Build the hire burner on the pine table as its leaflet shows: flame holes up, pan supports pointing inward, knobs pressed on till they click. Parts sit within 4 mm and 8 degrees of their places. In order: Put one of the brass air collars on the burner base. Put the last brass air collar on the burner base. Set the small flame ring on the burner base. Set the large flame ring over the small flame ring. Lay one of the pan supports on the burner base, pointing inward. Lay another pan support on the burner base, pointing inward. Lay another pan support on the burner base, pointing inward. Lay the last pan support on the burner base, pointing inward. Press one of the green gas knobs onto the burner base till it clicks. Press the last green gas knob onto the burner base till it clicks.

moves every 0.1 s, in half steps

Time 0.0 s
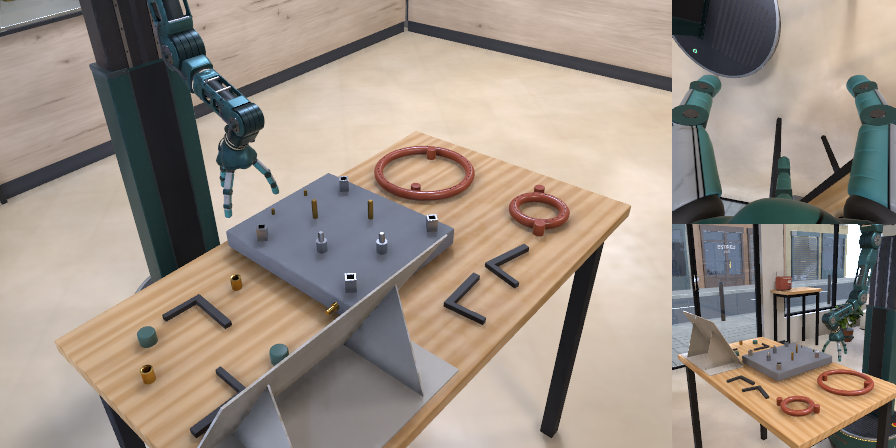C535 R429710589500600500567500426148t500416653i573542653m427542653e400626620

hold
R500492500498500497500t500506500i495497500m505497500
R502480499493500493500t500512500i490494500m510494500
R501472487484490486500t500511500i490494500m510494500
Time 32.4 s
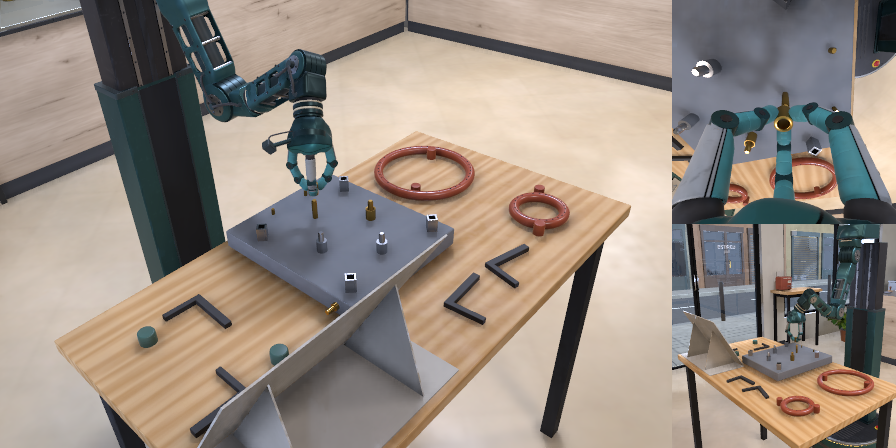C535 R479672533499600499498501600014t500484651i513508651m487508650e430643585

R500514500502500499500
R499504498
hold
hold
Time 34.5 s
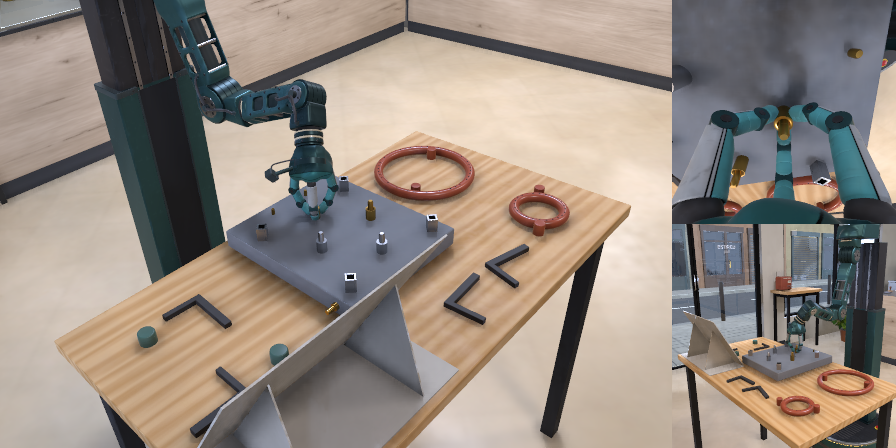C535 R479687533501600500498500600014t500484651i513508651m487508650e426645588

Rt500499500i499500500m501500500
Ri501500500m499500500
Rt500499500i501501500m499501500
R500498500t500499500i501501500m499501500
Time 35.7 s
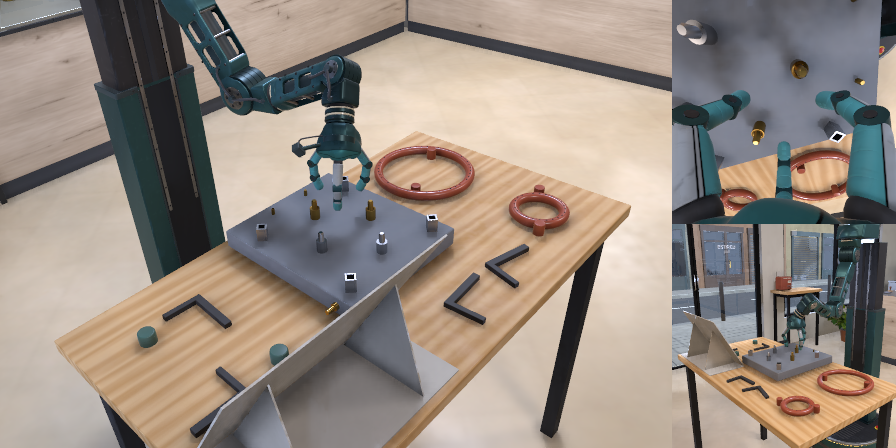C535 R494677534494600501506499600090t500445652i545526653m454526652e441638582

Rt500482500i517510500m483510500
Rt500482500i517510500m484510500
Rt500481500i516509500m484509500
Rt500485500i515508500m485508500
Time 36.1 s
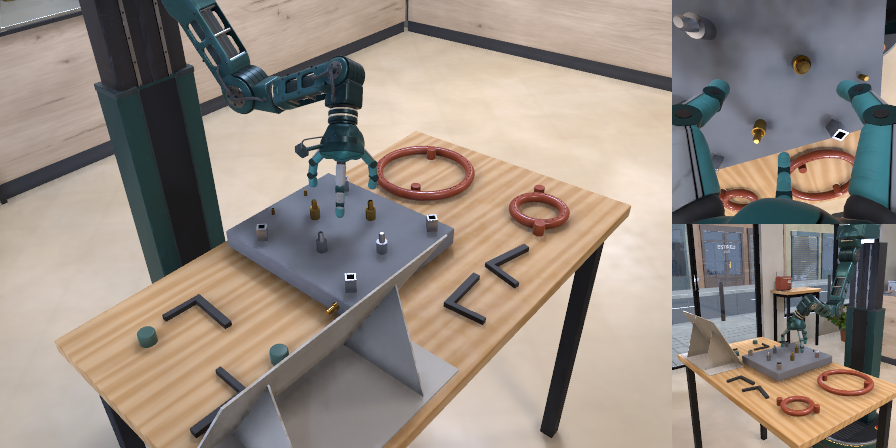C535 R494677534495600501506500600137t500422653i566538653m434538653e443637582

hold
R503502501t500496500
Rt500499500
R500500500
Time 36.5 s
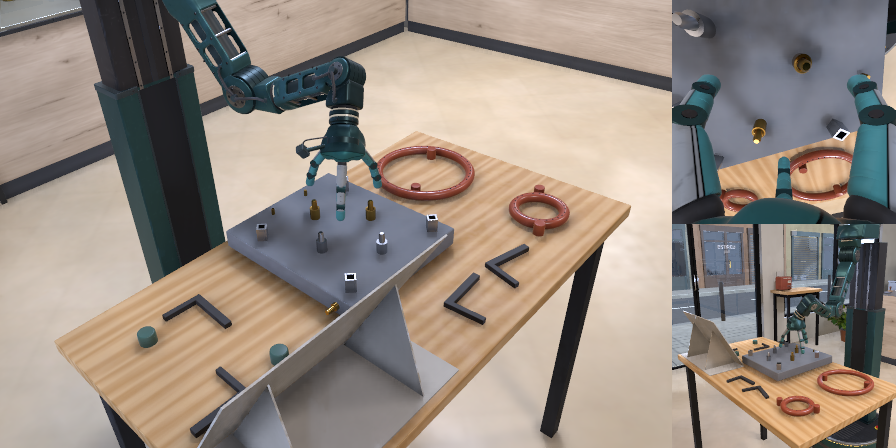C535 R494677534495600501506500600148t500415653i573542653m427542653e443637582

hold
hold
hold
B502500503
B509500512
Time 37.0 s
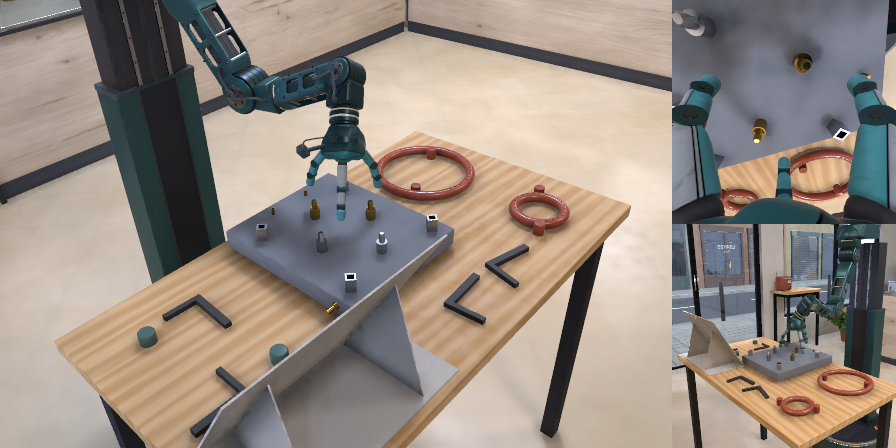C535 R495677534495600501506500600148t500416652i573542653m427542653e443637582

B519500527
B530501542
R508504497 B539502555
R509504499 B547503565
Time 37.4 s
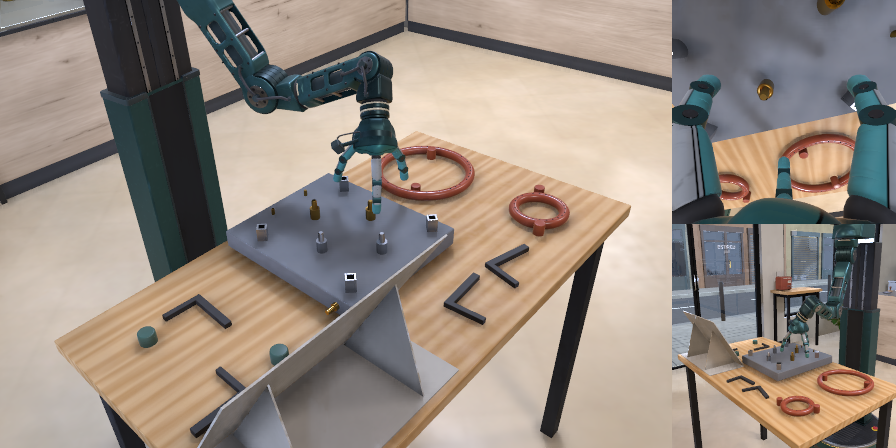C535 R514677539495600500493500600148t500416652i573542653m427542653e455637581

B552504572
B556504576
B558504578
B558504578
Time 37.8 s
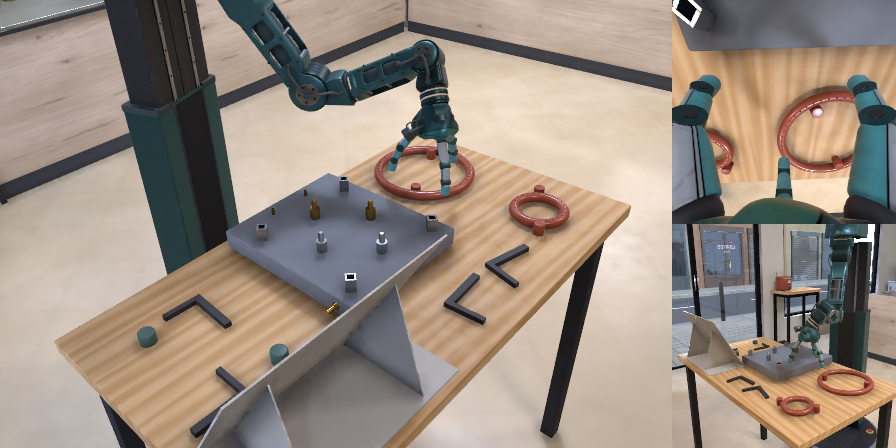C535 R547677555495600499472500596148t500416652i573542653m427542653e479637582

R501502502 B555504576
B551504569
B545503559
B537502548
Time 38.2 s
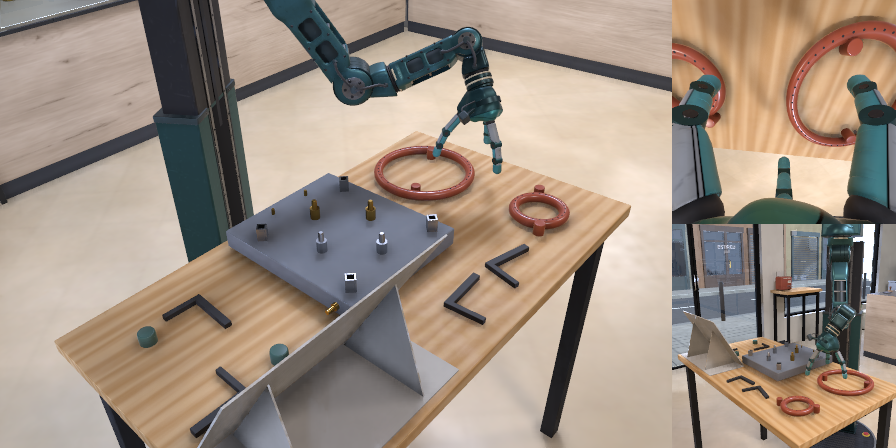C535 R571677572495600498455499589148t500416652i573542653m427542653e502637588

B527501535
R496496498 B517501523
R495496496 B509501507
B511501489
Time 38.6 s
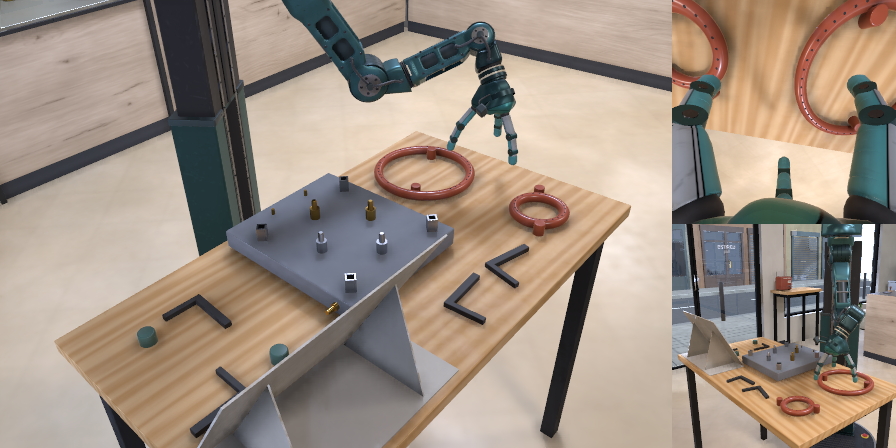C535 R580677579495600498449500586148t500416652i573542653m427542653e510637591

B523500468
R502502496500502500500 B536499450
B544498441
R512508493 B543498443
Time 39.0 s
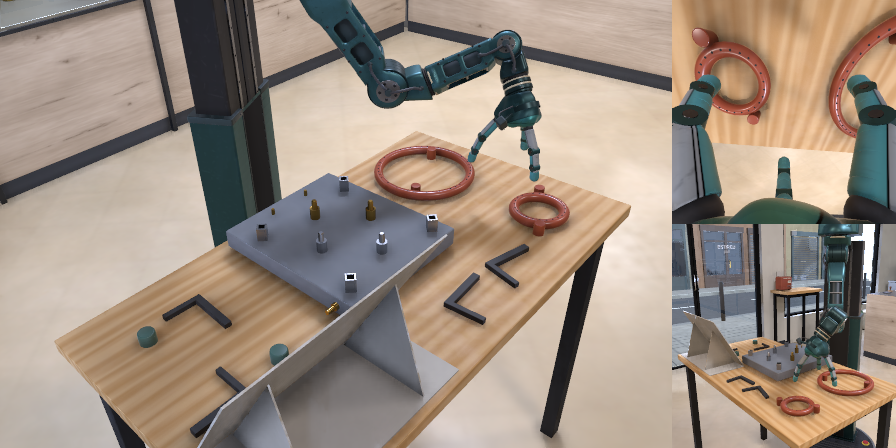C535 R592677558495600498462500592148t500416652i573542653m427542653e522637580

B535499454
B520500473
hold
R489492509
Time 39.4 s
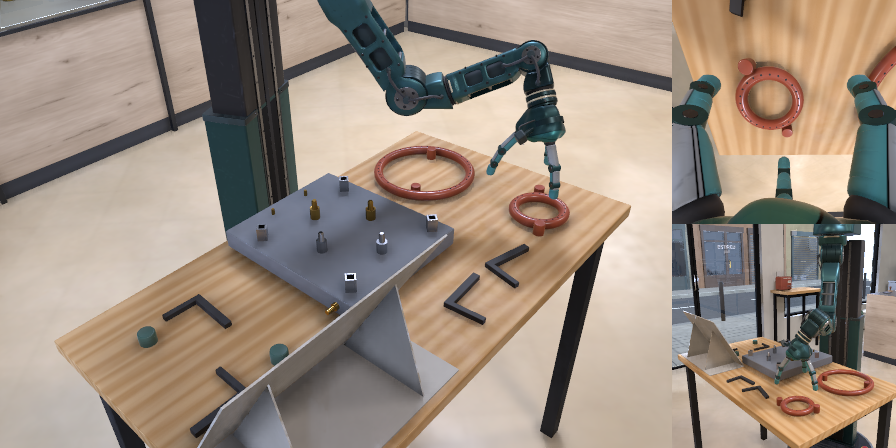C535 R596677546495600499468499595148t500416652i573542653m427542653e531637571

hold
hold
hold
hold
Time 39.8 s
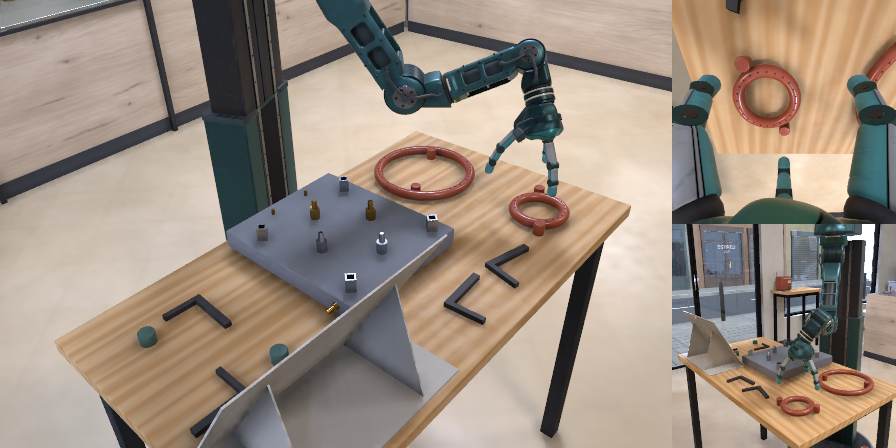C535 R597677547495600499468500595148t500416652i573542653m427542653e530637572

hold
hold
hold
hold
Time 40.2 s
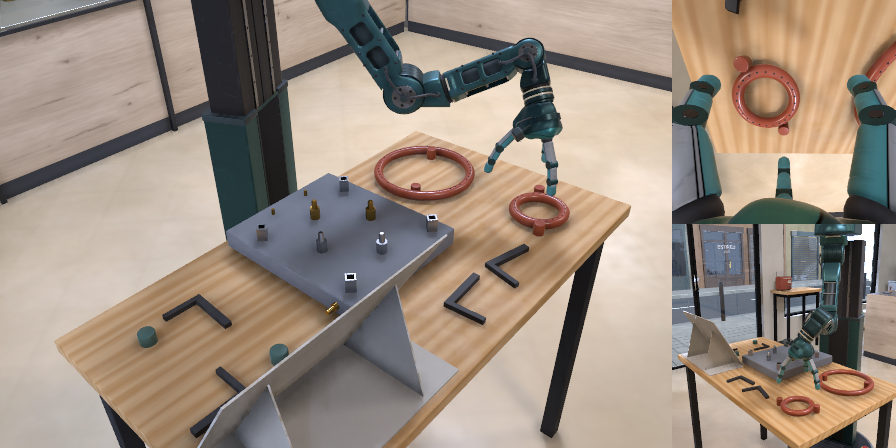C535 R596677547495600499468500595148t500416652i573542653m427542653e530637572

R516508495501508497500
R528516492500518496500
R540532492501526494500
R542550492502528492500
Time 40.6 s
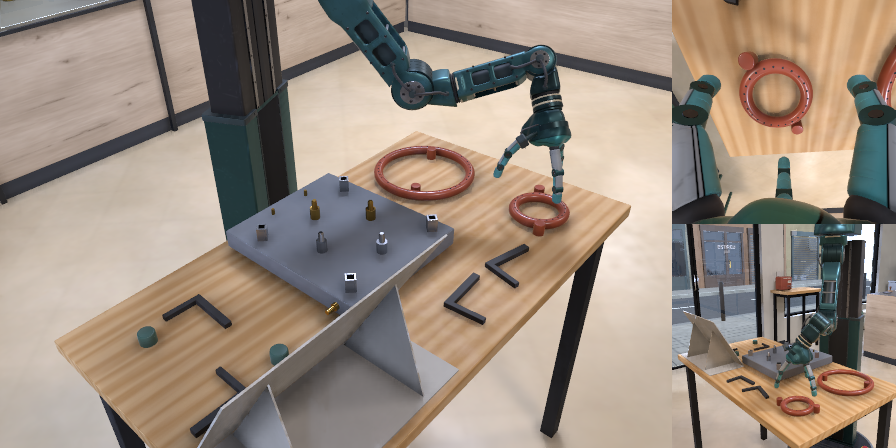C535 R602682546498600500481500598148t500416652i573542653m427542653e534634571

R529556494501520494500
R512554497
R502550499499502498500
R500548500
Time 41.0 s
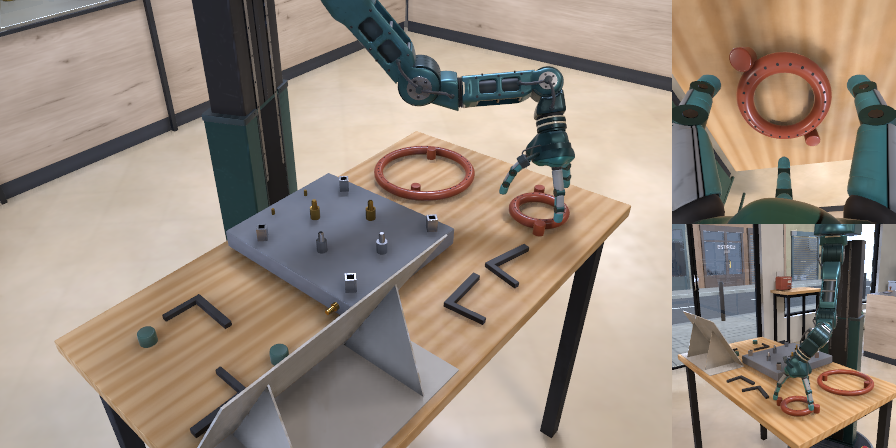C535 R605693545499600500487500599148t500416652i573542653m427542653e538631571

R500542500
R500534500
R500524500
R500516500
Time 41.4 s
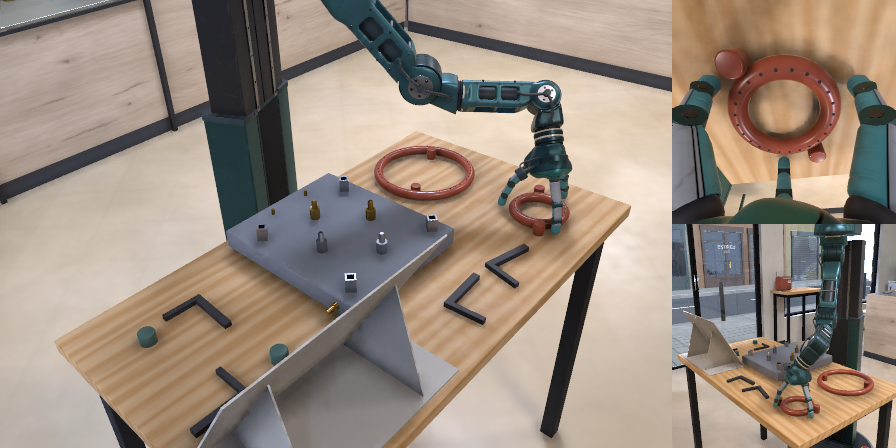C535 R605699545500600500487500599148t500416652i573542653m427542653e538631571

hold
R500502500
hold
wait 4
R498498501
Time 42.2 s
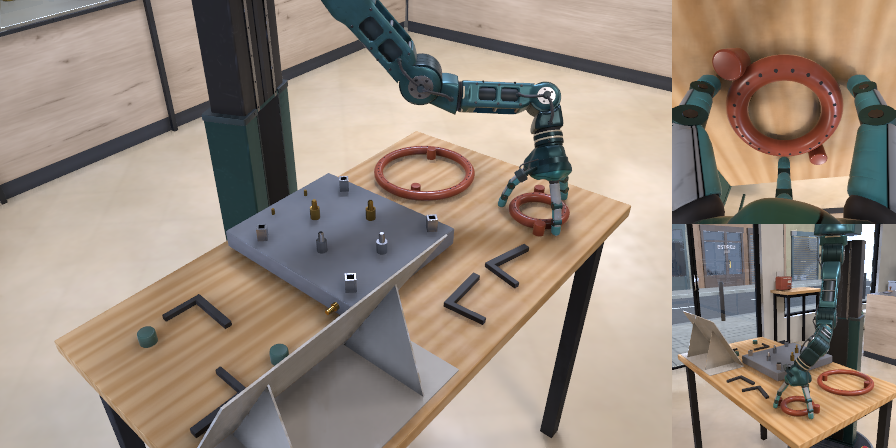C535 R605700545500600500487500599148t500416652i573542653m427542653e539631571

hold
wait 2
Rt500503500i497499500m503498500
Rt500509500i493496500m508496500
Rt500512500i490494500m510494500
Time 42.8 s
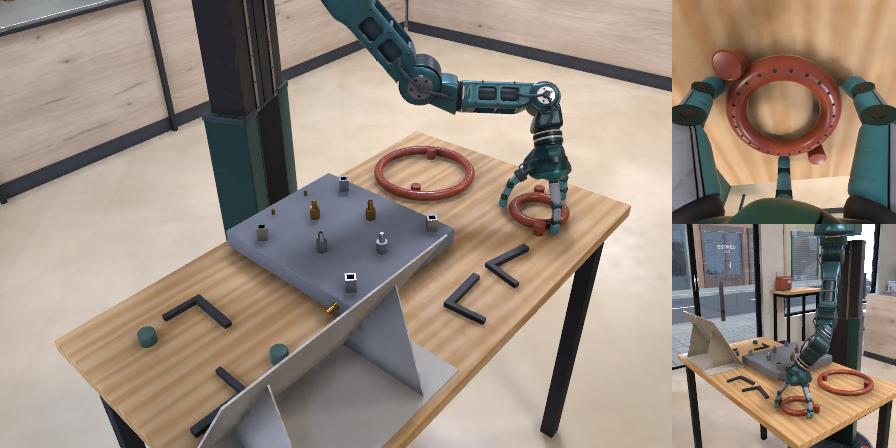C535 R605700545500600500487500599140t500422653i568539653m432539653e538631571

Rt500511499i491495499m509495499
Rt500501501i497498501m503498501
R500500500t500510503i484491503m515491503
Rt500524504i467481503m531482502
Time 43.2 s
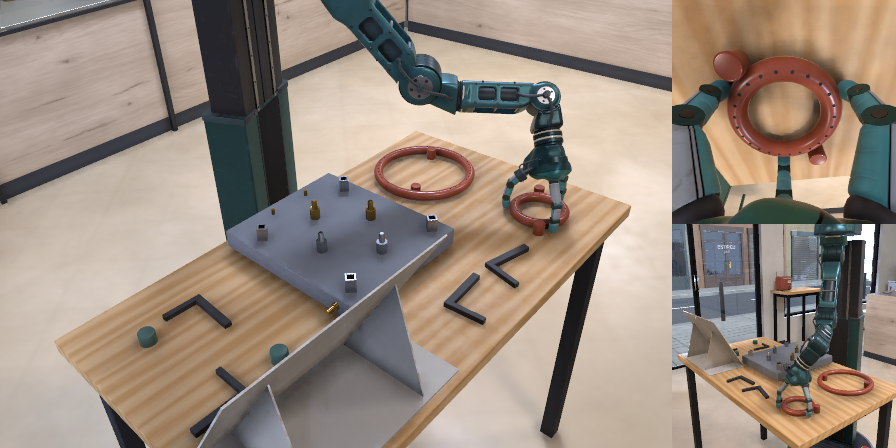C535 R605700545500600500487500599125t500427654i562536654m440534654e538631571

Rt500533501i457475498m541476497
R500496500
R499478498
R495452496
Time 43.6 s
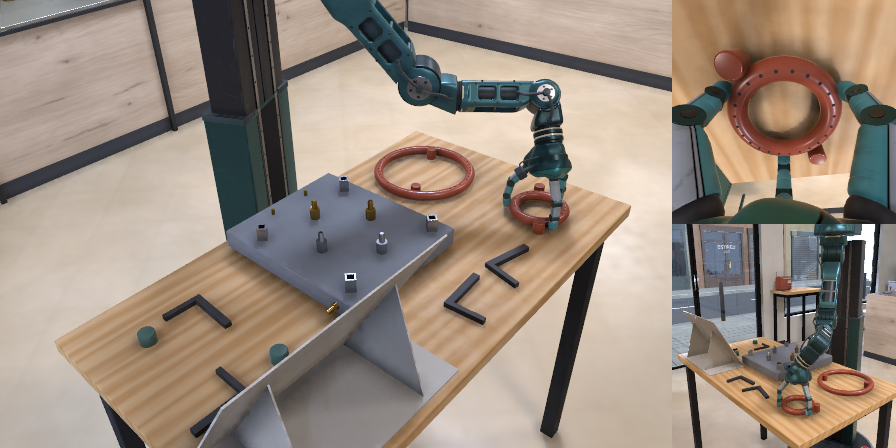C535 R605698545500600500487500599123t500428654i562536654m441534655e538632571

R474430481499496503500
R447424465500492507500t500530500i459476498m538478497
R422442447499488510500t500529501i460477499m537479498
R410462438499486510500t500528501i461477499m536479498
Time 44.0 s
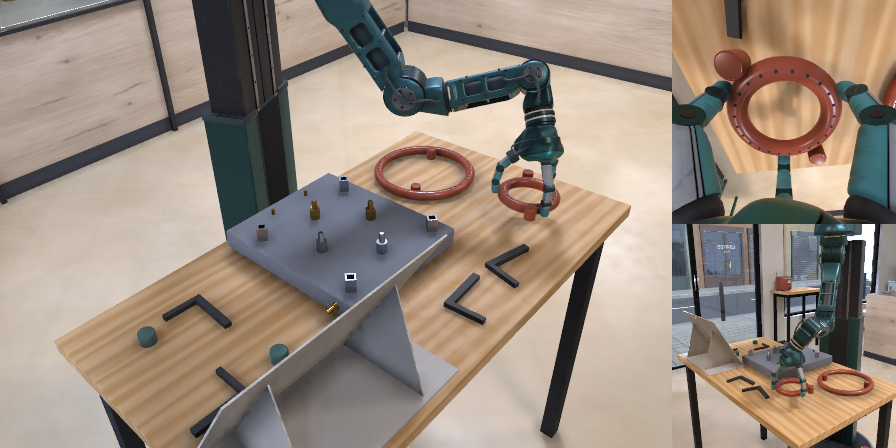C535 R593685537495600499481500598123t500428654i562536654m441534655e530636569

R403478436499484513500i462478499m535480498
R407480438497484511500
R418484448497486511500
R435488460498490508500
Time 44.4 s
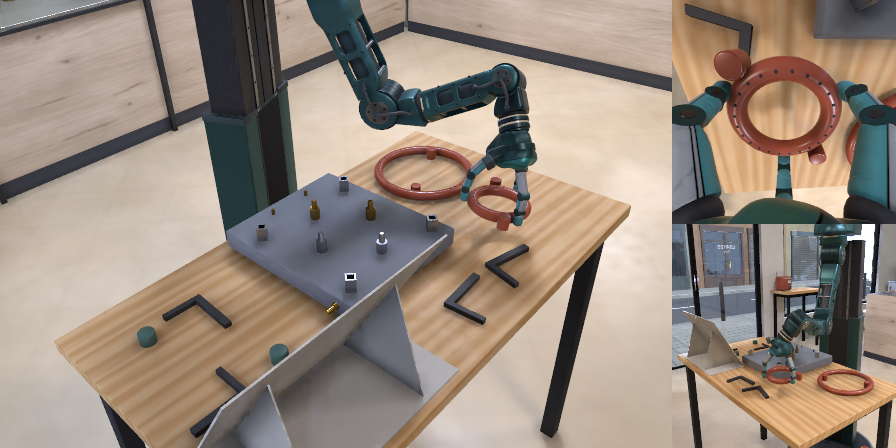C535 R575681525488599497471499596124t500428654i562536654m441534655e518642566

R465492477
hold
hold
hold
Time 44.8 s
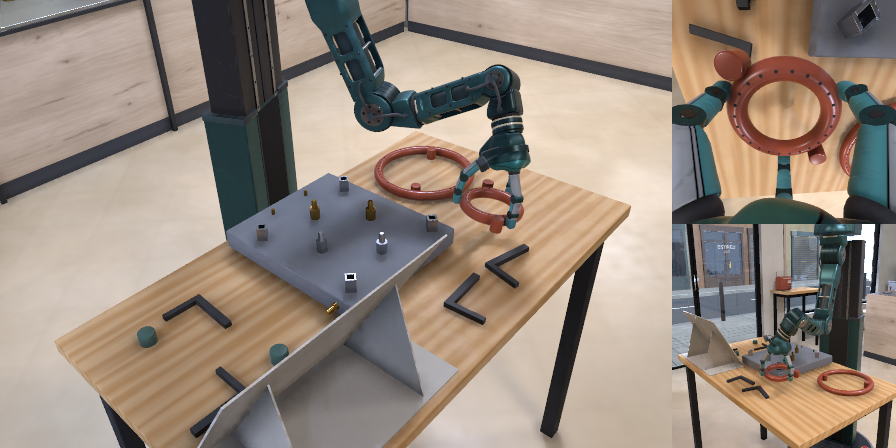C535 R572681523487599497469499595124t500428654i562536654m441534655e515643565

Ri462477499
hold
R487492499500502500500i462477499
R465486493501508502500i462477499
R436478488499518503500i462476499
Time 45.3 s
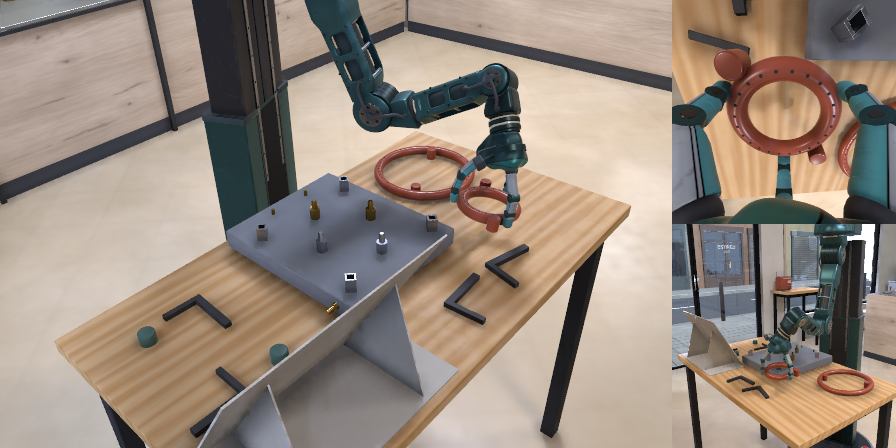C535 R569680522487599497472499596124t500428654i562536654m441534655e514644565

R408470482499526503500i462476499
R390468479501532502500i462476499
R383470479501534502500i462476499
R384474480501536502500i462476499m536479498
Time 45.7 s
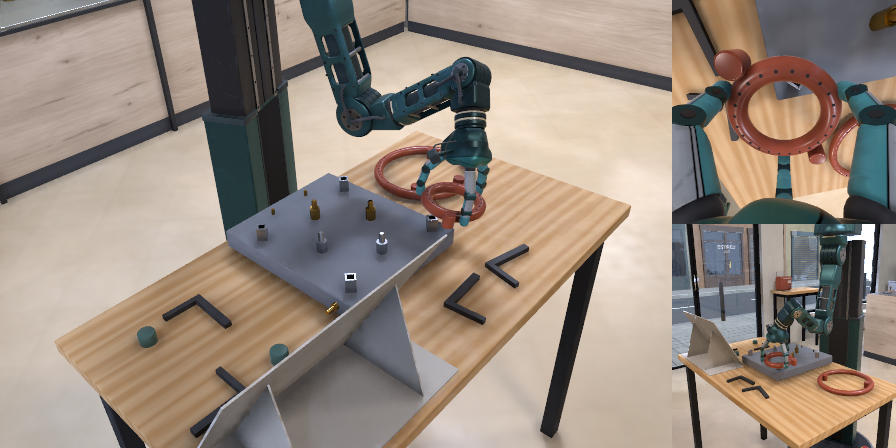C535 R548674518486599500493499600124t500428654i562536654m441534655e505646566

R384476480501538502500i462476499
R382476482501538502500i462476499
R382478482502538503500i462476498
R380482485503538501500i462476498
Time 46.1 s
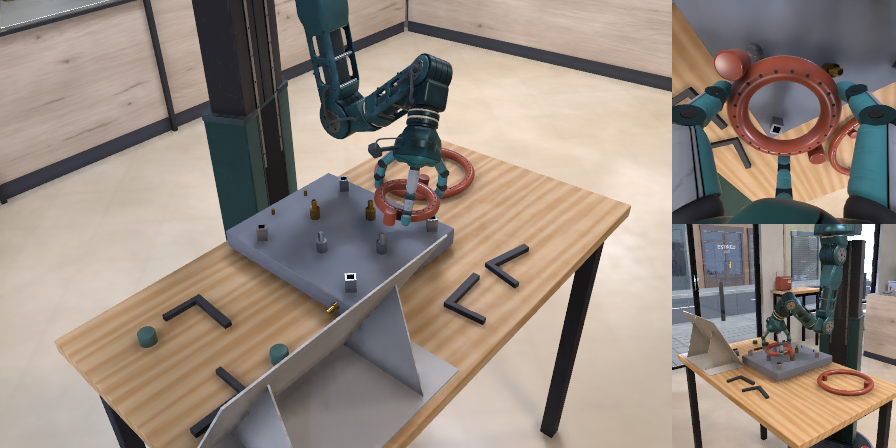C535 R524669514487599505520497598124t500428654i562536654m441534655e496648567

R379488488502536499500i462475498
R385502501499528494500i462475499
R396520515492512486500i462475499
R423530524487502482500i462475498
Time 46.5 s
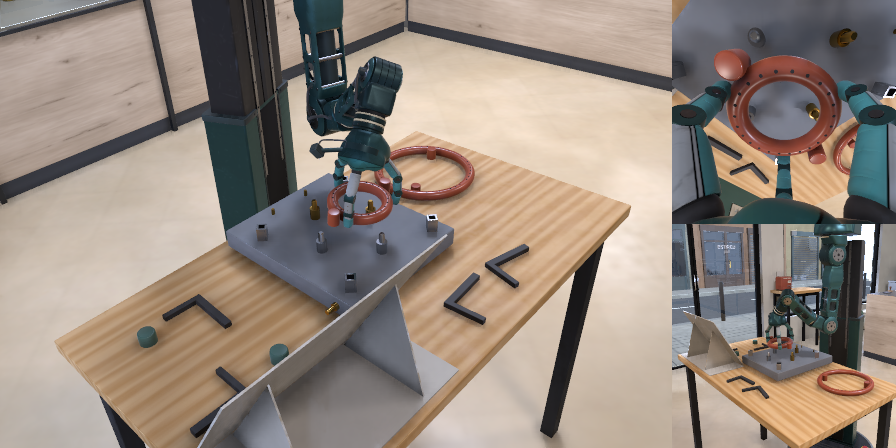C535 R501670514494600506538496593124t500428654i562536654m441534655e487649576

R462524522488498489500i462475498
R490514511492498495500i462475498
R501506502i462475498
R502502499498500501500i462475498
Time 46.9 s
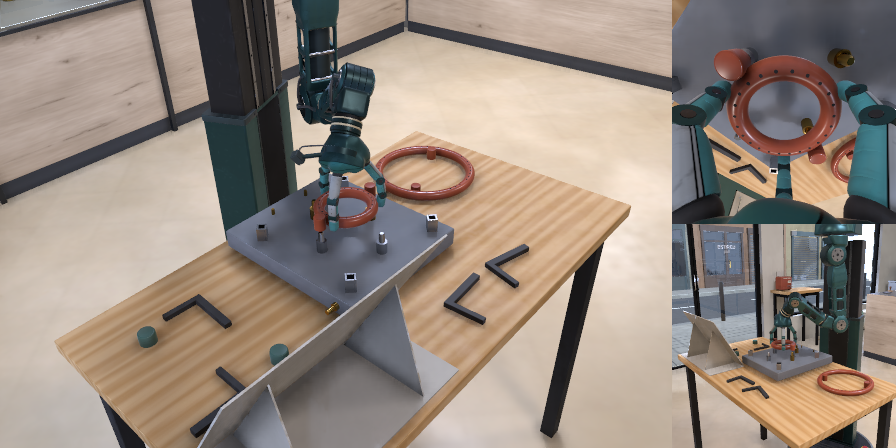C535 R496674517500600501536499593124t500428654i562536654m441534655e483648586

Ri462475498
Ri462475498
R498500501i462475498
R500504500i462475498
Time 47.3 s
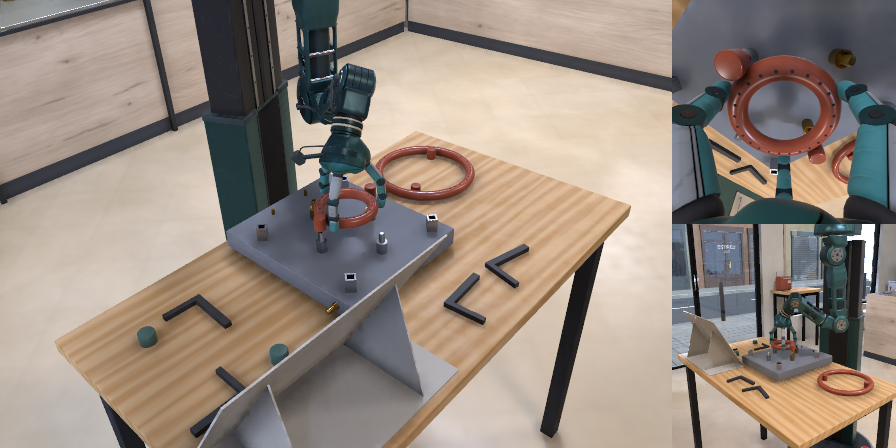C535 R496674516500600500537500593124t500428654i562536654m441534655e483648587

R499508498i462475498
R499510498i462475498
R500510500i462474498
R500510500i462474498
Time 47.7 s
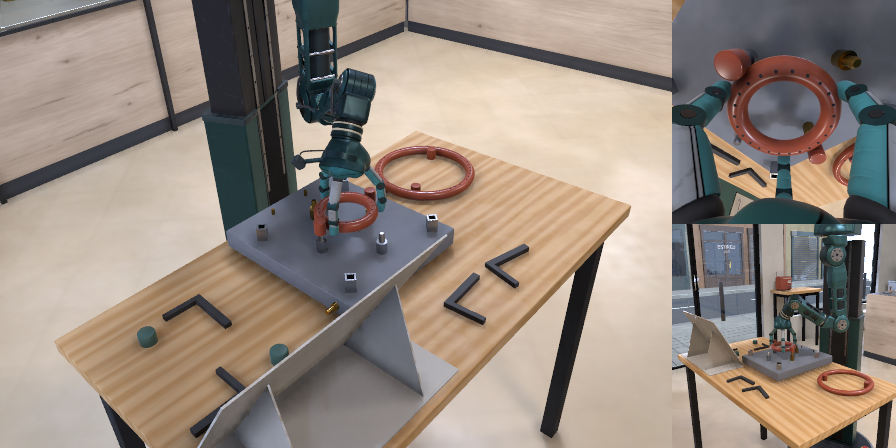C535 R496677516499600500537500593124t500428654i562536654m441534655e482648588

R500510500i462474498
R500510500i462474498
R500510500i462474498
R500508500t501528501i462474498
